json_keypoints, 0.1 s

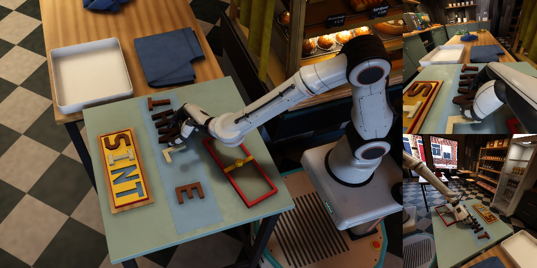R 623 -293 882, 61 -14 -78, -23 -97 0, 30, tips 23 30 177, 21 100 178, 9 62 96, -14 58 85, -30 58 77. Base. Camera 783 479 1995, -19 -54 -82, -95 31 2
{"arm": {"points": [549.5, -275.6, 975.7, 628.5, -268.7, 882.3, 617.3, -317.2, 882.4], "thumb": [22.6, 29.8, 177.0], "index": [21.5, 100.2, 177.8], "middle": [9.1, 61.5, 95.5], "ring": [-13.7, 57.7, 85.1], "little": [-29.8, 57.9, 77.2]}, "base": [0.0, 0.0, 0.000]}

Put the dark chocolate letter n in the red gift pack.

{"arm": {"points": [549.2, -275.9, 977.0, 626.3, -276.8, 883.4, 618.4, -310.7, 883.7], "thumb": [22.1, 40.7, 175.2], "index": [22.4, 92.3, 176.4], "middle": [9.1, 61.5, 91.5], "ring": [-14.7, 58.7, 81.1], "little": [-29.8, 57.9, 74.2]}}
